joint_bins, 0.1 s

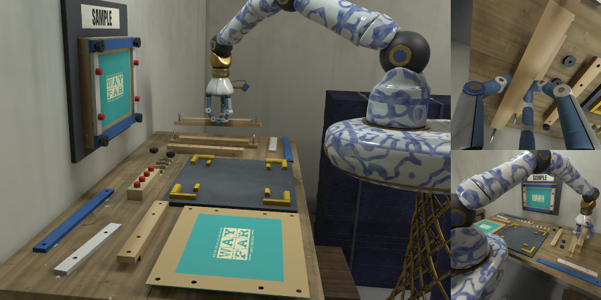R joints 25 59 -19 68 19 56 -128, 545 -338 79, 1 0 -100, 14 99 0, 21, tips 0 -34 147, 11 7 144, -3 7 146. Torso joints 574. Base. Camera 360 1117 384, 11 -96 -27, -99 -12 3

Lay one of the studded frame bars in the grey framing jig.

119 116 125 148 130 121 144 11 128 128 128 128 128 128 128 128 128 128 128 128 128
